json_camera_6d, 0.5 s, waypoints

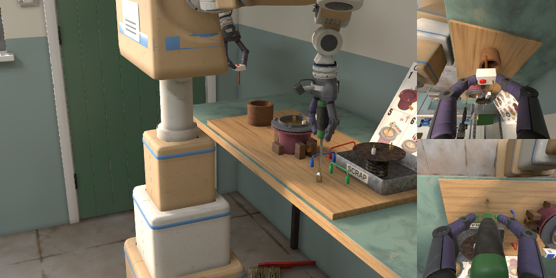R 292 -17 1313, 2 94 34, -35 -31 88, 39, tips 0 -28 146, 0 28 146. L 111 -272 1859, 30 95 -7, 80 -21 56, 31, tips 0 24 146, 0 -23 146. Base. Camera 591, -1 -94 -34
{"right": {"position": [0.292, -0.017, 1.313], "rotation": [-0.936, 0.136, -0.326, -0.353, -0.308, 0.884], "gripper": 0.039, "thumb": [0.000, -0.028, 0.146], "index": [0.000, 0.028, 0.146]}, "left": {"position": [0.111, -0.272, 1.859], "rotation": [-0.515, 0.222, 0.828, 0.803, -0.212, 0.556], "gripper": 0.031, "thumb": [0.000, 0.024, 0.146], "index": [0.000, -0.023, 0.146]}, "base": [0.000, 0.000, 0.000]}

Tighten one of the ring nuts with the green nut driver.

{"right": {"position": [0.292, -0.017, 1.313], "rotation": [-0.935, 0.136, -0.326, -0.353, -0.308, 0.884], "gripper": 0.027, "thumb": [0.000, -0.021, 0.146], "index": [0.000, 0.021, 0.146]}, "left": {"position": [0.111, -0.272, 1.859], "rotation": [-0.515, 0.221, 0.828, 0.803, -0.213, 0.556], "gripper": 0.016, "thumb": [0.000, 0.012, 0.142], "index": [0.000, -0.007, 0.141]}, "base": [0.000, 0.000, 0.000]}
